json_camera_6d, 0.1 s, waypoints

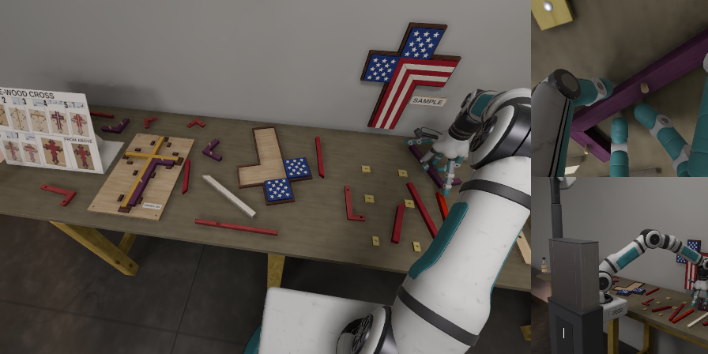R 571 -37 881, 0 61 80, 98 -17 13, 31, tips 0 -24 147, 112 -36 130, 14 19 147, -14 19 146, -113 -37 129. Base. Camera 705, 0 -61 -80
{"arm": {"position": [0.571, -0.037, 0.881], "rotation": [-0.208, -0.778, 0.593, 0.978, -0.166, 0.125], "gripper": 0.031, "thumb": [0.000, -0.024, 0.147], "index": [0.112, -0.036, 0.130], "middle": [0.014, 0.019, 0.147], "ring": [-0.014, 0.019, 0.146], "little": [-0.113, -0.037, 0.129]}, "base": [0.000, 0.000, 0.000]}

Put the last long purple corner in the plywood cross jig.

{"arm": {"position": [0.571, -0.037, 0.881], "rotation": [-0.208, -0.778, 0.592, 0.978, -0.166, 0.125], "gripper": 0.027, "thumb": [0.000, -0.020, 0.147], "index": [0.114, -0.037, 0.129], "middle": [0.012, 0.016, 0.147], "ring": [-0.012, 0.017, 0.146], "little": [-0.113, -0.037, 0.129]}, "base": [0.000, 0.000, 0.000]}
